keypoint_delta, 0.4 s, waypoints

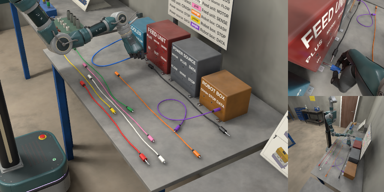R -25 949 1736, 16 91 39, 50 26 -82, 4, tips 17 34 106, 18 60 108, 7 45 62, -10 43 56, -22 42 51. Base. Camera 989, 0 57 82, 100 0 0

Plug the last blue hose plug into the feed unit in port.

R502499501503502496498500504t504522486i505477483m500499501r500500500l500500500 B500500500
